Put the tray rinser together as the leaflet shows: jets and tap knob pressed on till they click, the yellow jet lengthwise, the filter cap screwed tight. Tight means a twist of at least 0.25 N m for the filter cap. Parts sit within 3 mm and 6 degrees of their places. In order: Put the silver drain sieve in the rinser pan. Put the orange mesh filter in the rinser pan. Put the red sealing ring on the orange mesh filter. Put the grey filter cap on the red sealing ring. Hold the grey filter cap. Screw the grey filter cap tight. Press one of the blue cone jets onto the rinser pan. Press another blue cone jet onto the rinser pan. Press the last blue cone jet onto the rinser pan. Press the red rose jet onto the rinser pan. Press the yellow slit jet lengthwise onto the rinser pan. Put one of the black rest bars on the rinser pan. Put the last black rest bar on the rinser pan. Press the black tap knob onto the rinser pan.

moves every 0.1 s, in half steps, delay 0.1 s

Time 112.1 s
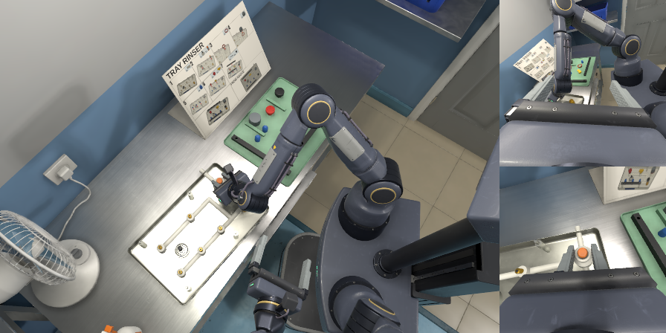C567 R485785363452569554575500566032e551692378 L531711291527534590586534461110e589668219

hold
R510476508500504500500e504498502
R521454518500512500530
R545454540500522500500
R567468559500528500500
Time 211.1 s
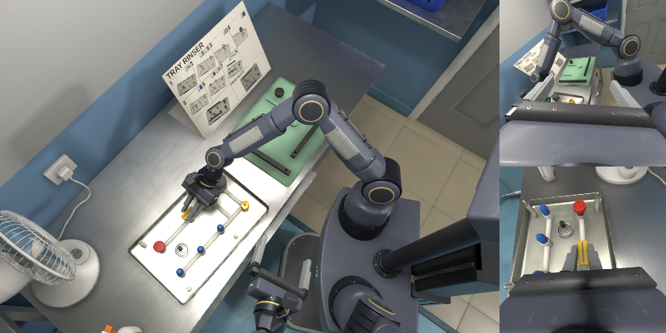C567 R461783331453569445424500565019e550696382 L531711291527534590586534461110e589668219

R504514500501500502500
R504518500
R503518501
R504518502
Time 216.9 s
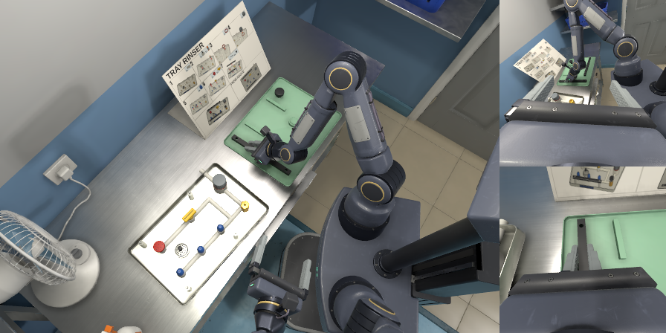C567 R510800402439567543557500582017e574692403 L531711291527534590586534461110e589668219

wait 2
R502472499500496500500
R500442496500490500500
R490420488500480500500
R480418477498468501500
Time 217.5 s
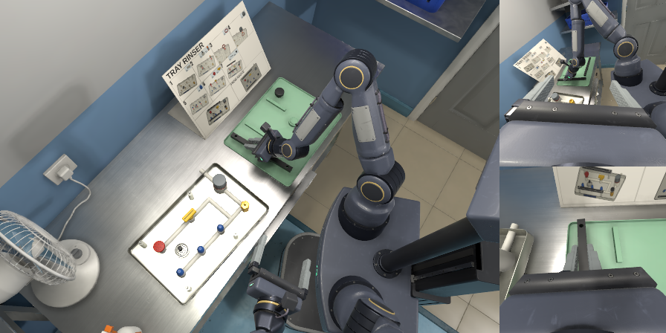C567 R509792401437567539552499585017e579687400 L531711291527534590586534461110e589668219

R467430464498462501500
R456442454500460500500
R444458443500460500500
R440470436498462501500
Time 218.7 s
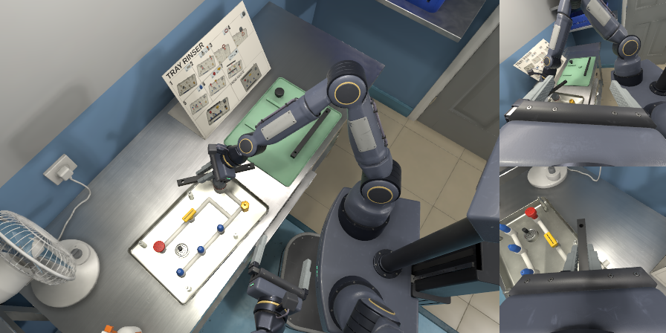C567 R468774357429567478470500596017e570682387 L531711291527534590586534461110e589668219

R428500420500464500500
R429500419498464501500e421548463
R430502421498466501500e422558464
R429506422500466500500
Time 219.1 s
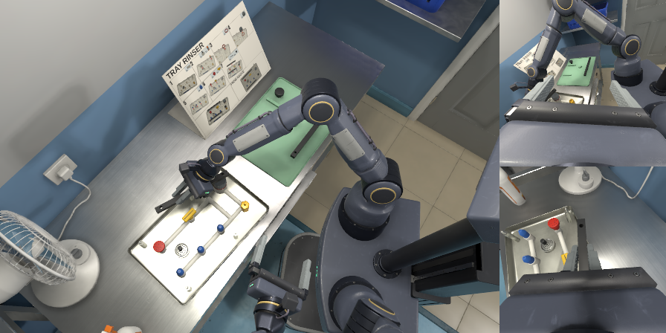C567 R451774338438567459445500584017e555689379 L531711291527534590586534462110e589668219

R435510428500468500500
R442518435499470503500
R456530450499478503500
R473534470498486501500
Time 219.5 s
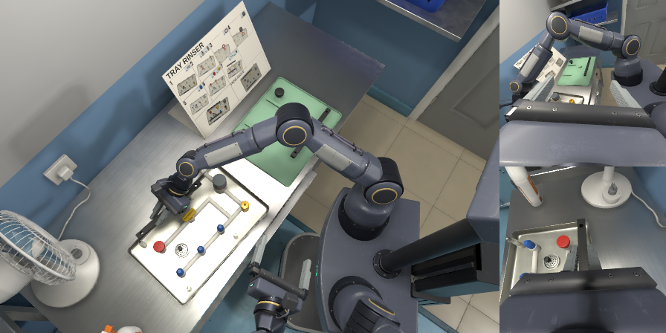C567 R437777322449567446427500568017e540703370 L531711291527534590586534462110e589669219

R489522486
hold
hold
R504500502500500500500
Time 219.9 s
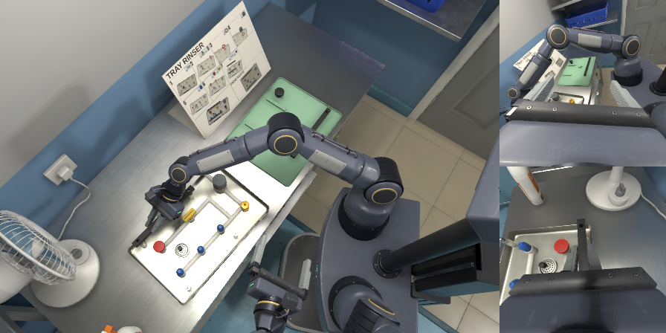C567 R434781319451567443424500565017e535711367 L531711291527534590586534461110e589669219

R504500502
R504502502
R504504502
R504508502
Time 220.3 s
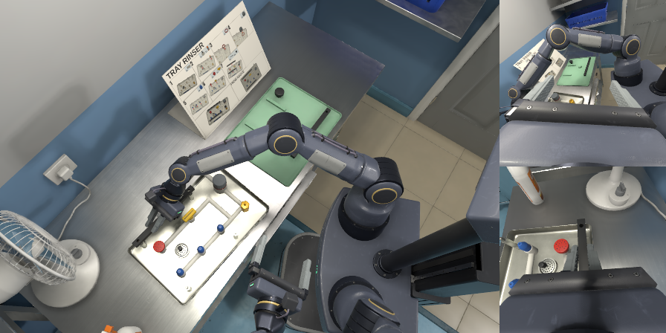C567 R434782319452567443424500565017e535711367 L531711291527534590586534461110e589669219

R504508502
R504510502
R504510502
R504508502
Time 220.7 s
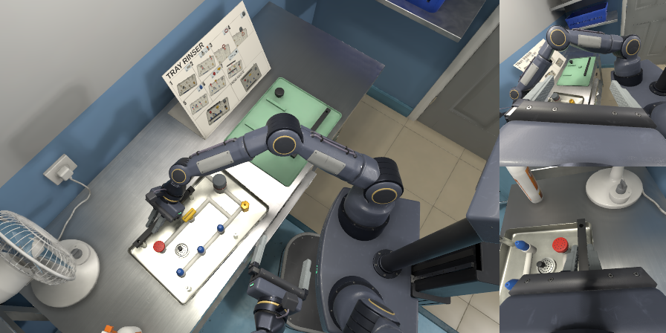C567 R434784319452567443424500565017e534712368 L531711291527534590586534461110e589669219

R504508502
R506508501
R504508502
R504506502
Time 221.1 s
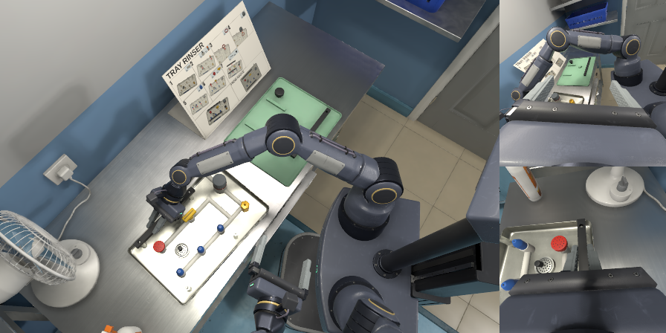C567 R434786319452567443424500565017e534713368 L531711291527534590586534461110e589669219

hold
hold
R504502502500498500512
hold
R506502501500500500500
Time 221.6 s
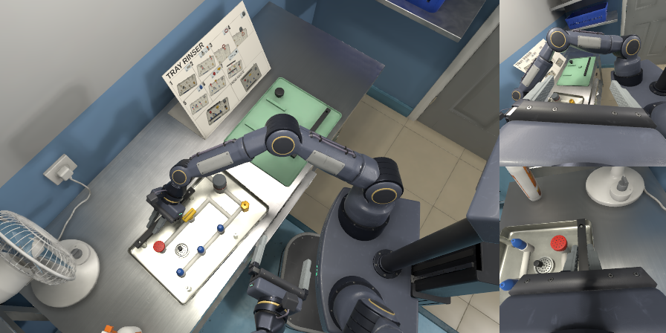C567 R434786319452567443424500565017e534714368 L531711291527534590586534461110e589668219

hold
hold
hold
hold
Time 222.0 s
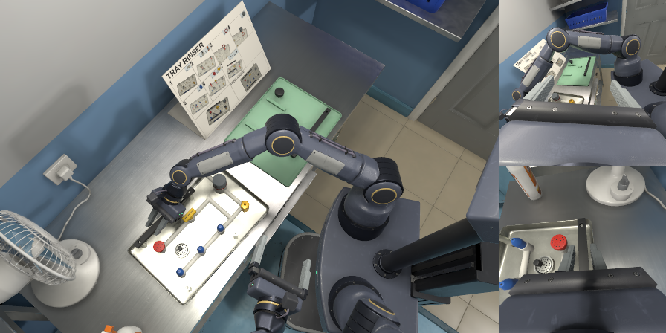C567 R434786319452567443424500565029e534714368 L531711291527534590586534461110e589669219

hold
hold
hold
R504498502
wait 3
R510474505
R520450513500500500503
R548446534
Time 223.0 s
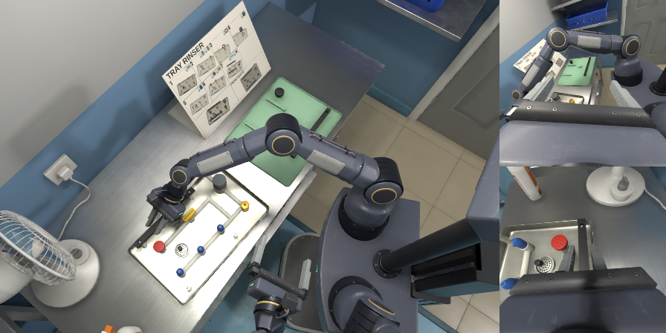C567 R434784319452567443424500565029e534712368 L531712291527534590586534461110e589669219

R575462550500498500500
R585476559500498500500
R589486562
R590494563502498499500
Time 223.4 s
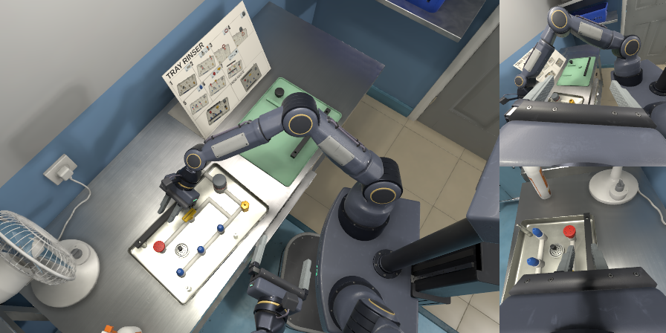C567 R448775329452567443423499564032e545699378 L531711291527533590586534461110e589668219

R589496562
R589498562499496498500
R590502563
R590502563
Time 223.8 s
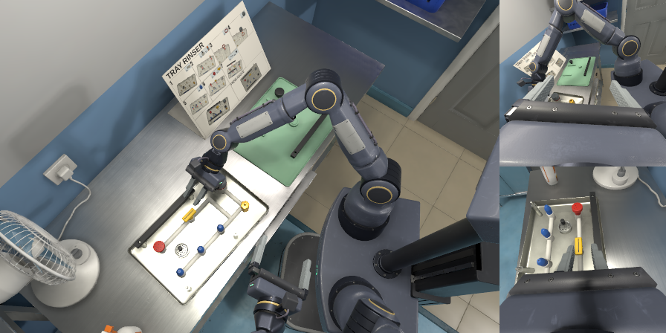C567 R467774342453567443423499563032e560691389 L531711291527533590586534461110e589668219

R589500562e560484535
R589500562502498499500e562484529
R590502563
R589502562499498498500
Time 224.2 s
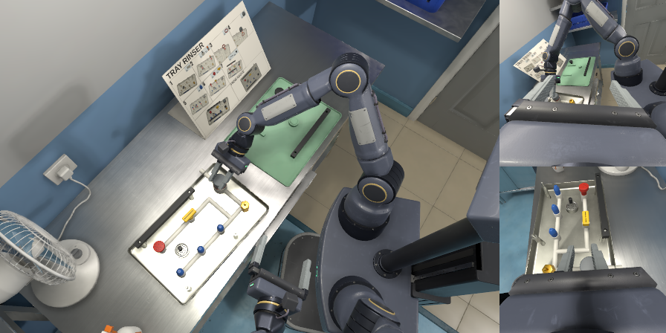C567 R486774355453568443422499563032e576686398 L531711291527533590586534461110e589668219

R592502562499498498500
R590500563
R589500562500496500500
R589502562
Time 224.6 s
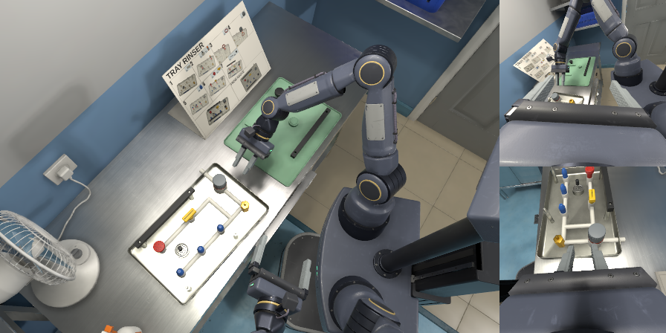C567 R505774369454568443422500562032e591682400 L531711291527533590586534461110e589668219

R590502563
R590502563501498497500
R591502565
R591502565
